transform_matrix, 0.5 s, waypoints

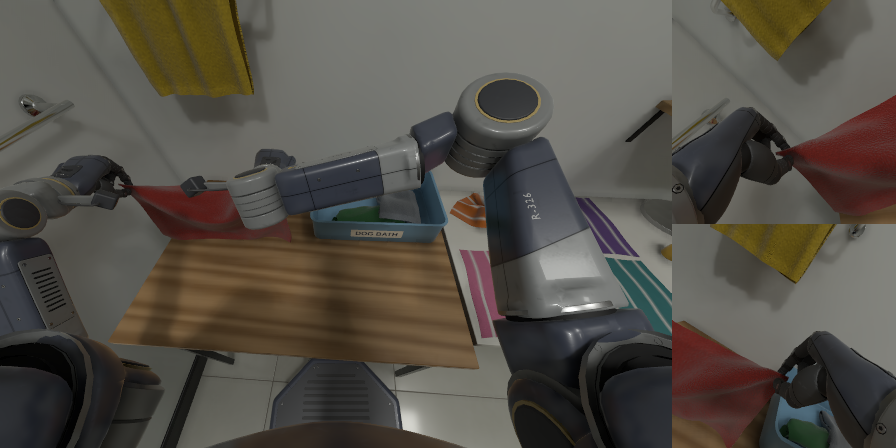R 504 152 260, 40 15 -91, 91 2 40, 0, tips 16 39 123, 16 57 124, 6 45 63, -10 43 56, -22 41 51. L 489 482 259, 46 15 -88, -87 -13 -48, 0, tips 14 -38 123, 16 -56 124, 6 -45 62, -10 -43 56, -22 -42 51. Base. Head 0 52. Camera 108 2 615, 61 0 -79, 0 -100 0
right matrix: -0.082 0.915 0.395 0.504 0.988 0.024 0.150 0.152 0.128 0.403 -0.906 0.260; gripper: 0.000; thumb: 0.016 0.039 0.123; index: 0.016 0.057 0.124; middle: 0.006 0.045 0.063; ring: -0.010 0.043 0.056; little: -0.022 0.041 0.051
left matrix: 0.184 -0.869 0.459 0.489 -0.980 -0.128 0.150 0.482 -0.071 -0.478 -0.876 0.259; gripper: 0.000; thumb: 0.014 -0.038 0.123; index: 0.016 -0.056 0.124; middle: 0.006 -0.045 0.062; ring: -0.010 -0.043 0.056; little: -0.022 -0.042 0.051
base: 0.000 0.000 0.000
head: 0.000 0.908

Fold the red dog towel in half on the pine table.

right matrix: -0.091 0.884 0.458 0.509 0.990 0.031 0.136 0.149 0.106 0.466 -0.878 0.282; thumb: 0.016 0.046 0.120; index: 0.018 0.048 0.121; middle: 0.006 0.044 0.063; little: -0.021 0.041 0.051
left matrix: 0.198 -0.841 0.503 0.498 -0.975 -0.115 0.192 0.493 -0.103 -0.528 -0.843 0.282; thumb: 0.016 -0.046 0.120; index: 0.017 -0.048 0.121; middle: 0.006 -0.044 0.063; ring: -0.010 -0.043 0.055; little: -0.021 -0.041 0.051
